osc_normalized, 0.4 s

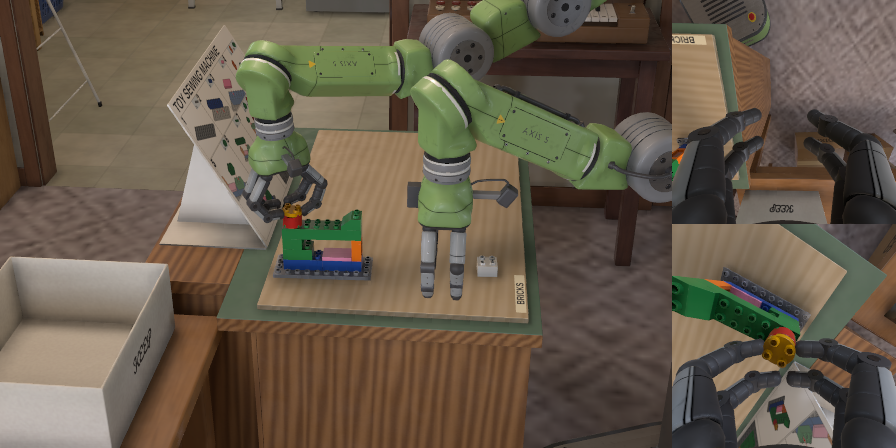R 673 -174 104, -8 -3 -100, 99 14 -9, 27, tips 18 -25 132, 18 18 124, -18 10 126, -18 -11 127. L 537 180 170, 0 0 -100, 39 92 0, 51, tips 19 33 146, 18 -33 147, -18 -32 147, -18 33 147. Base. Camera 968 1285 891, -22 -85 -48, -97 26 -2

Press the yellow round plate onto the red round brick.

[0.000, -0.003, 0.034, 0.000, 0.000, 0.000, 0.81, 0.000, 0.000, 0.000, 0.000, -0.006, -0.005, 0.000, 0.000, 0.000, 0.000, 0.000, 0.000, -0.001, -0.001, 0.000, 0.000, 0.000, 0.000, 0.20, 0.000, 0.000, 0.000, 0.000, 0.000, 0.000, 0.000, 0.000, 0.000, 0.000, 0.000, 0.000, 0.000, 0.000, 0.000]
